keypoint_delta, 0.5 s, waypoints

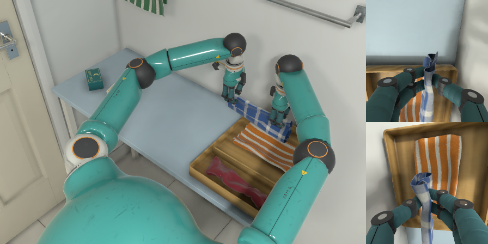R 326 823 892, 10 99 12, -65 16 -74, 1, tips 0 -13 146, 12 5 147, -12 5 147. L 186 822 1012, 11 98 13, 64 -17 74, 3, tips 0 13 145, 12 -8 147, -12 -6 146. Base. Camera 966, 1 68 73, 100 -1 0

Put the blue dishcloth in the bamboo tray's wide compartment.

R499500501498501496503499503t500515494i500488494m500488494 L499500501498501496503500503t500487494i500510496m500510496 B501468500
